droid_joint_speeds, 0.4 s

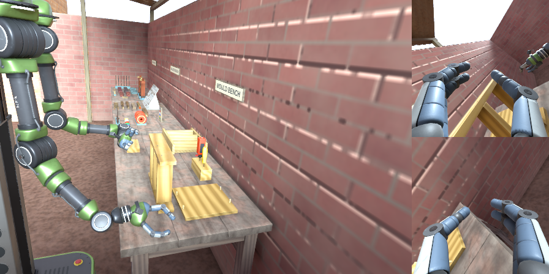R joints 37 -2 59 131 -60 -8, 538 -446 119, 87 -42 -27, -49 -61 -63, 37, tips 0 -28 146, 12 27 147, -12 27 147. L joints 6 -3 84 79 -97 -74, 455 28 303, 24 -87 44, -38 -50 -78, 37, tips 0 28 145, 12 -26 147, -12 -27 147. Torso joints 749. Base. Camera 335 -1245 745, 36 88 -31, 93 -35 8

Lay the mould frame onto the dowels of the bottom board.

[-0.43, -0.14, 0.12, 0.11, 0.16, -0.52, 0.70, 0.000, 0.000, 0.000, 0.000, 0.000, 0.000, 0.000, 0.000, 0.000, -0.17, -0.15, -0.22, 0.45, 0.33, 0.22, 0.70, 0.000, 0.000, 0.000, 0.000, 0.000, 0.000, 0.000, 0.000, 0.000, 0.000, 0.000, 0.000, 0.000]
